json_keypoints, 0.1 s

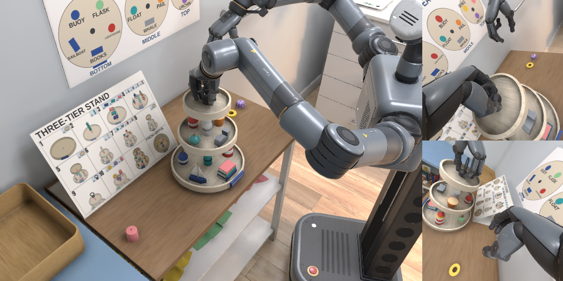R 600 -128 304, 0 0 -100, 77 64 0, 42, tips 17 18 124, 26 76 125, 6 76 125, -13 40 67. L 598 122 298, 0 1 -100, -61 79 1, 22, tips 18 -26 124, 25 -64 125, 6 -65 124, -14 -59 121. Base. Camera 393 1018 970, 16 -72 -68, -98 -21 0
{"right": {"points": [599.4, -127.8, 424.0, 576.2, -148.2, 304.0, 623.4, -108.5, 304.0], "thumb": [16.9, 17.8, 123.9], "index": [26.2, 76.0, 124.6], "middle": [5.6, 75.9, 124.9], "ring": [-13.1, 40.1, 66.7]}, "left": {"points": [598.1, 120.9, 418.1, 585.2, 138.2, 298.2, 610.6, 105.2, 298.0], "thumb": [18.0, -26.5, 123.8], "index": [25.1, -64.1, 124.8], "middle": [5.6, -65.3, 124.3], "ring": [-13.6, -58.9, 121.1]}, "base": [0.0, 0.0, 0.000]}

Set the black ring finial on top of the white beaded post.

{"right": {"points": [599.7, -127.8, 423.7, 576.3, -148.3, 303.8, 623.7, -108.5, 303.7], "thumb": [17.0, 17.5, 123.9], "index": [26.2, 76.0, 124.5], "middle": [5.6, 76.6, 124.8], "ring": [-13.1, 40.1, 66.8]}, "left": {"points": [598.8, 123.0, 418.9, 596.2, 135.8, 298.9, 601.6, 109.7, 298.9], "thumb": [19.0, -42.5, 119.8], "index": [24.0, -54.1, 121.8], "middle": [5.6, -60.3, 122.3], "ring": [-13.3, -59.8, 121.1]}}
